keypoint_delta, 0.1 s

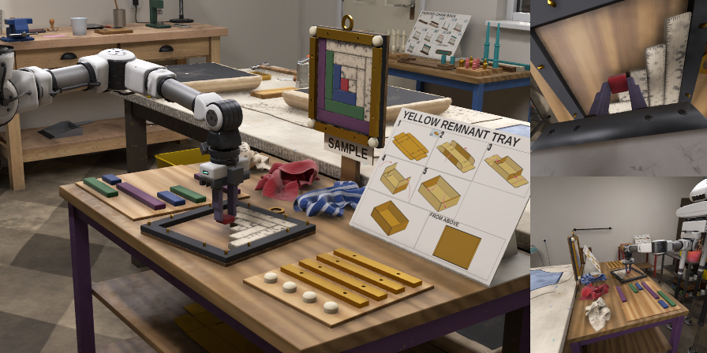R -87 592 1740, 0 100 0, 69 -1 72, 31. Base. Camera 642, 0 28 96, 100 0 0

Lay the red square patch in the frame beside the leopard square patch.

R500506500521500522479500478
